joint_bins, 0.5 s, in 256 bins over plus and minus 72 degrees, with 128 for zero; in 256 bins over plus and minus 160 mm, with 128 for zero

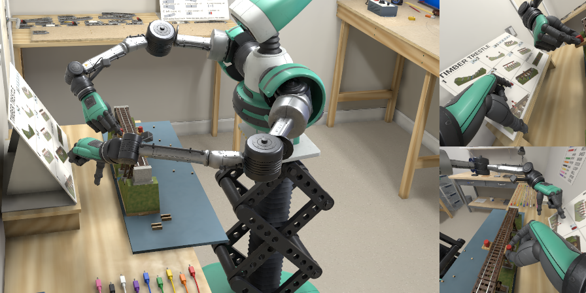R joints 107 13 -121 48 -9 83 128, 504 0 173, -59 10 -80, 11 99 4, 2, tips 16 34 124, 16 58 126, 7 44 66, -10 42 59, -21 40 54. L joints 80 58 -77 85 124 -34 -47, 626 185 159, 29 -36 -89, -57 68 -46, 67, tips 16 9 124, 15 -102 125, 6 -43 74, -10 -40 66, -22 -39 60. Torso joints 272. Base. Camera 729 1655 981, -28 -84 -46, -96 29 6

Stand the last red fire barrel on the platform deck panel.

128 128 128 128 128 128 128 17 128 121 129 127 135 128 128 128 128 128 128 128 128 128 128 128 128 128 128 128 128 128 177 128 128 128 128 128 128 128 128 128 128 128 128 128 128 128 128 128 128 128
